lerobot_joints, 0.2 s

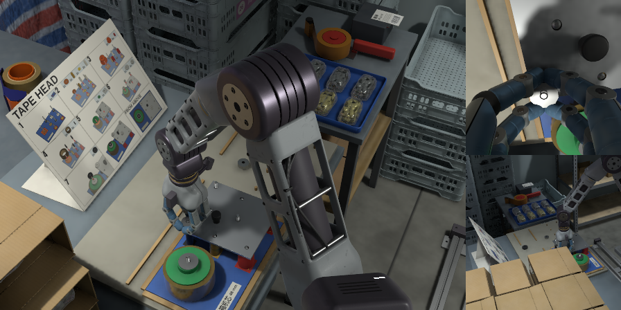R joints 26 22 124 0 34 162, 703 -191 105, 1 0 -100, -99 13 -1, 0, tips 19 -5 147, 18 7 147, -18 8 145, -18 -6 146. Torso joints 334. Base. Camera 232 489 1169, 32 -61 -72, -89 -46 0
{"j1.pos": 25.8, "j2.pos": 21.5, "j3.pos": 124.2, "j4.pos": 0.1, "j5.pos": 33.7, "j6.pos": 161.8, "grip.pos": 0, "thumb_x.pos": 19.3, "thumb_y.pos": -5.3, "thumb_z.pos": 147.0, "index_x.pos": 18.4, "index_y.pos": 6.9, "index_z.pos": 146.8, "middle_x.pos": -18.4, "middle_y.pos": 8.0, "middle_z.pos": 145.3, "ring_x.pos": -18.4, "ring_y.pos": -5.7, "ring_z.pos": 145.8, "t1.pos": 334.4, "forward.pos": 0.0, "left.pos": 0.0, "turn_left.pos": 0.0}

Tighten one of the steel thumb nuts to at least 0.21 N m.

{"j1.pos": 25.8, "j2.pos": 21.5, "j3.pos": 124.2, "j4.pos": 0.1, "j5.pos": 33.7, "j6.pos": 161.5, "grip.pos": 0, "thumb_x.pos": 18.3, "thumb_y.pos": 0.7, "thumb_z.pos": 143.5, "index_x.pos": 18.4, "index_y.pos": -2.3, "index_z.pos": 142.2, "middle_x.pos": -18.4, "middle_y.pos": 3.0, "middle_z.pos": 142.9, "ring_x.pos": -18.4, "ring_y.pos": 0.5, "ring_z.pos": 142.6, "t1.pos": 334.4, "forward.pos": 0.0, "left.pos": 0.1, "turn_left.pos": 0.0}
